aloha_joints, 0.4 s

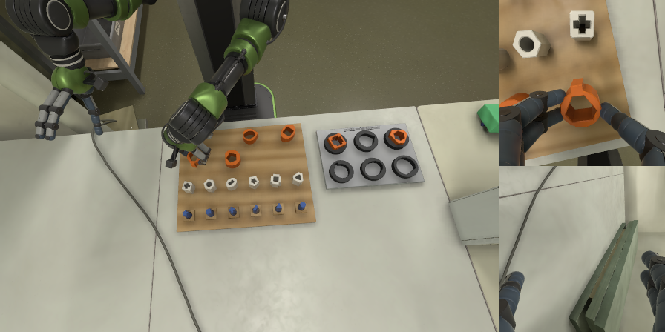R joints 14 -17 139 0 -103 0, 460 -318 255, 82 -21 -53, 51 -13 85, 126, tips 0 -75 146, 12 74 147, -12 74 147. L joints -30 15 81 39 -90 99, 469 -85 78, 1 2 -100, -40 -92 -2, 35, tips 0 27 144, 12 -26 146, -12 -26 146. Torso joints 645. Base. Camera 771 99 742, -36 -3 -93, 7 100 -6
[-0.532, 0.268, 1.408, 0.673, -1.572, 1.731, 0.28, 0.000, 0.027, 0.144, 0.012, -0.026, 0.146, -0.012, -0.026, 0.146, 0.249, -0.300, 2.418, 0.003, -1.797, 0.004, 1.00, 0.000, -0.075, 0.146, 0.012, 0.074, 0.147, -0.012, 0.074, 0.147, 0.645, 0.000, 0.000, 0.000]

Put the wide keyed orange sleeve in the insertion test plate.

[-0.413, 0.283, 1.428, 0.683, -1.894, 1.394, 0.16, 0.000, 0.010, 0.139, 0.012, -0.013, 0.143, -0.012, -0.013, 0.143, 0.249, -0.300, 2.418, 0.003, -1.797, 0.004, 1.00, 0.000, -0.075, 0.146, 0.012, 0.074, 0.147, -0.012, 0.074, 0.147, 0.645, 0.000, 0.000, 0.000]
